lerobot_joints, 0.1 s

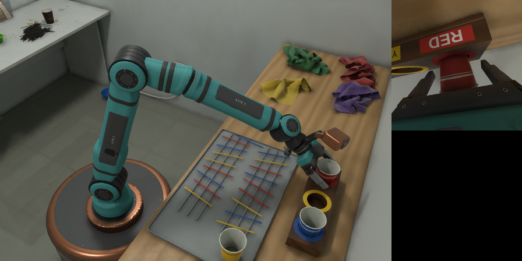R joints -47 12 105 -61 23 74, 696 566 71, 75 31 -59, -38 92 0, 110. Camera 1030 -277 977, -59 46 -67, 61 79 0
{"j1.pos": -46.7, "j2.pos": 12.2, "j3.pos": 104.5, "j4.pos": -60.9, "j5.pos": 22.6, "j6.pos": 73.6, "grip.pos": 100}

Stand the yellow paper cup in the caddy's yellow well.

{"j1.pos": -46.8, "j2.pos": 11.7, "j3.pos": 104.6, "j4.pos": -60.2, "j5.pos": 22.9, "j6.pos": 72.9, "grip.pos": 100}
